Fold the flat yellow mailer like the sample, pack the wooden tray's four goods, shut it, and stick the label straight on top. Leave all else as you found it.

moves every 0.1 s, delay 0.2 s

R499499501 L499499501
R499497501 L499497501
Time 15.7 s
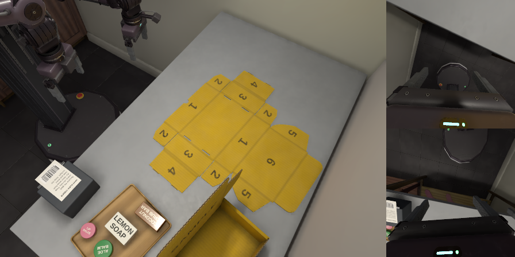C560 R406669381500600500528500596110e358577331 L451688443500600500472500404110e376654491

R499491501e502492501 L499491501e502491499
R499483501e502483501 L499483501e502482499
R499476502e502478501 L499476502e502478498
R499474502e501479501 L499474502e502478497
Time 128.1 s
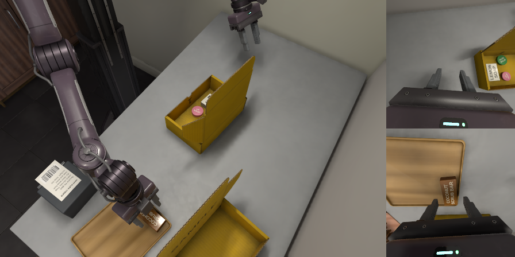C560 R472695287521597485561499579062e415627370 L556669427536583457424500435045e479627515

R499506501
hold
hold
hold
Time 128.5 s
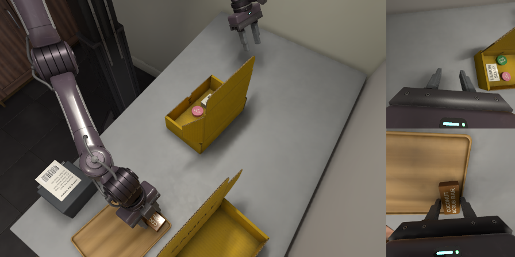C560 R472704286521597485561499579047e415626367 L556669427536583457424500435045e478627515

hold
hold
R499499501500500499497
hold
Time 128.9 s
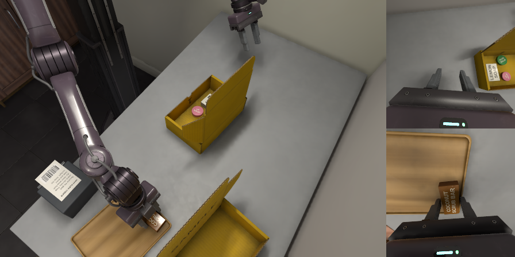C560 R472704286521597485561499579047e415626367 L556669427536583457424500435045e479627515

hold
hold
R500499501500500500497
hold
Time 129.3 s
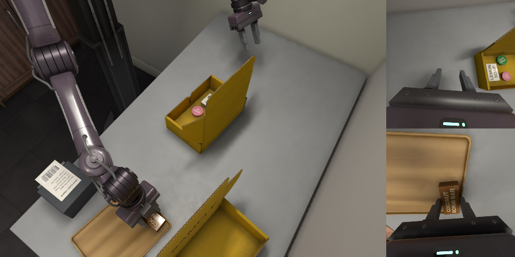C560 R472704286521597485561499580044e415626367 L556669427536583457424500435045e479627515

R499499501500500500497
hold
R500487501
R500464501
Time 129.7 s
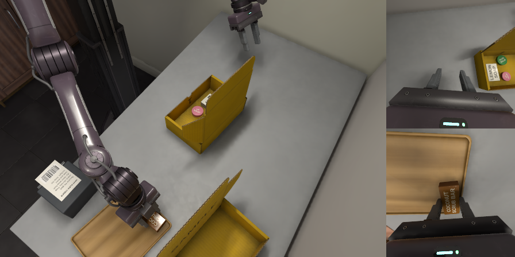C560 R472704286521597485561499580041e415626367 L556669427536583457424500435045e479627515

R499451509
R499454523500501500500
R500466536
R500481547500501500500
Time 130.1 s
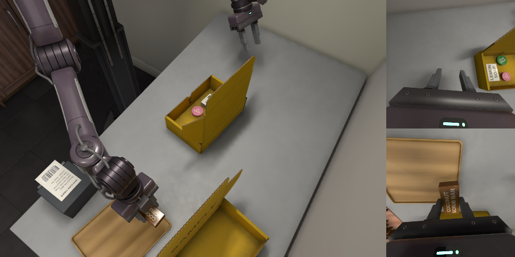C560 R472692288521597485561499579041e415628372 L556669427536583457424500435045e479627515

R501493553500502501500
R502498555
R502500555501501500500
R503501555501502499500
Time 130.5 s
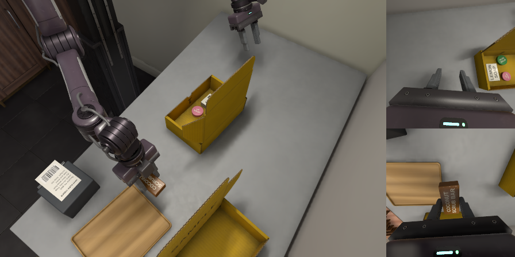C560 R473682309520597484563500578041e412633388 L556669427536583457424500435045e479627515

R507500553
R514499550500501500500
R522499547500501500500
R529499543500501500500
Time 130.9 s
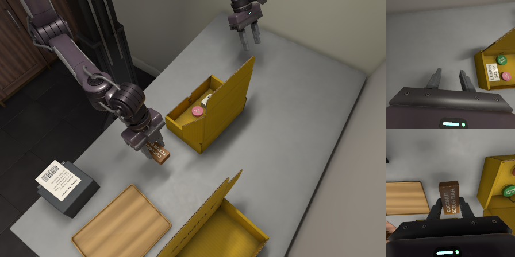C560 R476682333521597484565499576041e400633402 L556669427536583457424500435045e479627515

R534499540501501500500
R536500539501501500500
R537501540500501500500
R535503540
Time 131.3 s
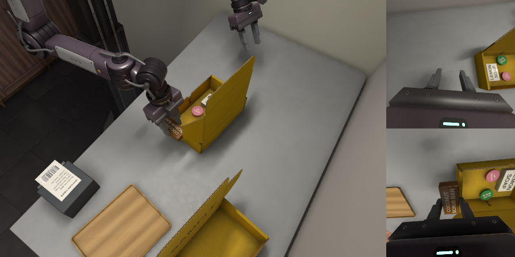C560 R489682352520597484566499575041e394633396 L556669427536583457424500435045e479627515

R526502530
R512500514
hold
R498499500
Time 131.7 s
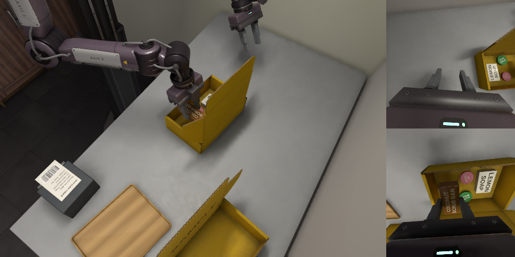C560 R503683366519597483567500574041e402633387 L556670427536583457424500435045e479627515

hold
hold
hold
R499498500
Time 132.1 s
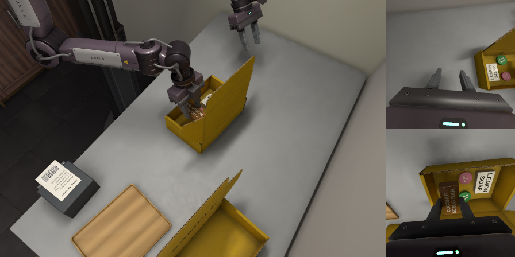C560 R503683366519597484567499575041e402633387 L556669427536583457424500435045e479627515

hold
hold
hold
R499519500
